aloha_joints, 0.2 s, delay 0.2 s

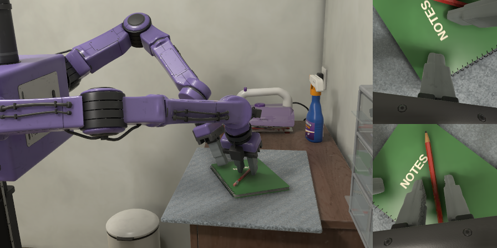R joints 92 -8 69 40 104 63 -46, 637 125 43, 16 43 -89, 93 -36 0, 28. L joints 124 37 39 106 81 46 33, 564 173 42, 36 -12 -92, -31 -95 0, 0. Torso joints 730. Camera 643 -947 499, -15 94 -29, 99 15 -4
[2.171, 0.637, 0.684, 1.850, 1.422, 0.810, 0.569, 0.00, 1.612, -0.140, 1.203, 0.694, 1.819, 1.103, -0.803, 0.30, 0.730]

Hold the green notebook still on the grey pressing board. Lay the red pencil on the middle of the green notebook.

[2.164, 0.635, 0.683, 1.845, 1.423, 0.808, 0.569, 0.00, 1.624, -0.138, 1.205, 0.700, 1.819, 1.112, -0.802, 0.30, 0.730]
